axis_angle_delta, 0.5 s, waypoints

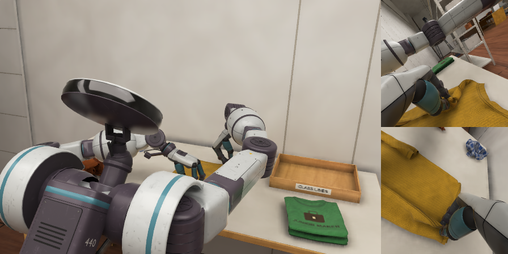R 980 -67 839, 3 -42 -91, 15 90 -41, 0, tips 21 48 154, 29 66 155, 6 62 155. L 669 -19 843, 1 -34 -94, -2 94 -34, 0, tips 21 -46 153, 32 -63 155, 6 -63 154. Base. Camera -501 -500 1487, 88 38 -30, 40 -91 3

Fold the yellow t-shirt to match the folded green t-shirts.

right position: 0.0 0.6 0.1; rotation: 0.99 -0.13 0.11 4.9; gripper: 3.2; thumb: 0.0 -1.6 -0.2; index: 0.1 1.8 -0.1; middle: 0.0 2.2 0.0
left position: 0.0 0.4 0.1; rotation: 0.98 0.03 0.22 2.3; gripper: 3.2; thumb: 0.0 1.4 0.0; index: -0.3 -2.3 -0.1; middle: 0.0 -2.1 0.0
base: 0.0 0.0 0.0
